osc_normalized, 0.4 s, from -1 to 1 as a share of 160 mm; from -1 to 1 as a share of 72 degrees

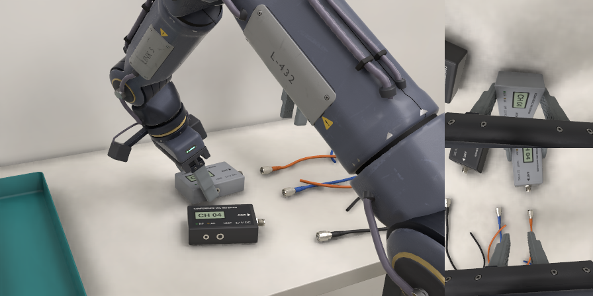R 558 57 922, -1 13 -99, 99 12 0, 28. L 569 225 820, 5 -42 -90, 99 11 0, 65. Camera -168 535 1263, 82 -39 -43, -42 -91 2

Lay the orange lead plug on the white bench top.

[0.007, -0.005, 0.005, 0.000, 0.000, 0.000, 0.49, 0.000, 0.000, 0.000, 0.000, 0.000, 0.000, 0.00]
